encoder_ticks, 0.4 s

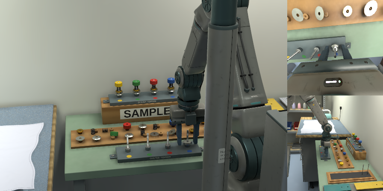R joints -5 24 0 125 0 31 9, 461 33 36, 0 0 -100, -9 -100 0, 42. Torso joints 507. Base. Camera -845 465 791, 90 -20 -40, -22 -97 -2
1994,2320,2047,3469,2051,2402,2155,42,507,0,0,2048

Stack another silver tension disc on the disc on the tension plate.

2037,2340,2045,3381,2052,2471,2110,42,507,0,0,2048
